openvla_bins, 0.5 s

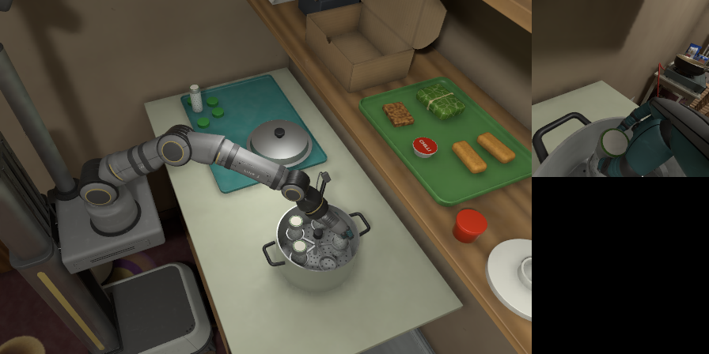R 214 149 1209, 35 38 86, 60 61 -51, 23, tips 12 14 104, 13 62 105, 6 38 53. Base. Camera 1952, -1 -65 -76

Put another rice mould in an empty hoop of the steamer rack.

128 128 129 128 128 128 104 128 120 128 128 137 128 128 128 130 128 128 128
